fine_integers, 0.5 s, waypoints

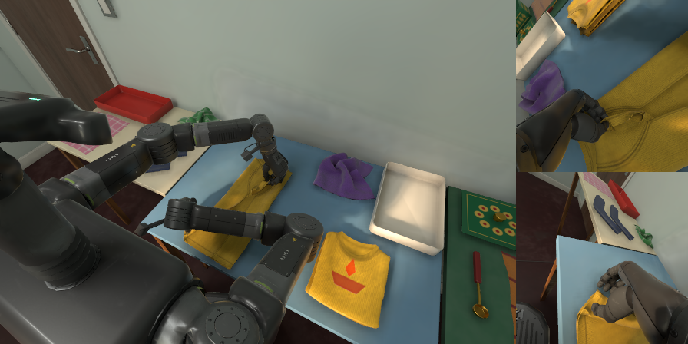R 277 130 19, 0 0 -100, 62 78 0, 31, tips 14 24 125, 21 70 126, 4 70 125, -13 70 121, -28 72 109. L 550 -40 30, 2 35 -94, 7 94 35, 0, tips 16 -43 123, 21 -56 125, 4 -54 125, -12 -50 121, -27 -52 109. Base. Camera 33 -304 725, 57 34 -74, 46 -89 -5
27685,13049,1870,10401,29639,-40,3099,1444,2356,12470,2121,6956,12580,373,6955,12536,-1279,7025,12123,-2793,7208,10894,55037,-4010,3005,1078,30813,5522,0,1555,-4295,12258,2070,-5624,12499,434,-5358,12452,-1238,-5035,12128,-2734,-5224,10950,0,0,0

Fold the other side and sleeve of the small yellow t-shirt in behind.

27706,13007,1264,10397,29635,-32,3038,1564,2390,12451,2119,6963,12578,375,6962,12533,-1277,7032,12119,-2786,7171,10893,55044,-3941,3022,939,30762,5490,0,1753,-5713,11651,2006,-4642,12109,410,-5150,12312,-1239,-5114,12128,-2726,-5219,10950,-9,-19,-1
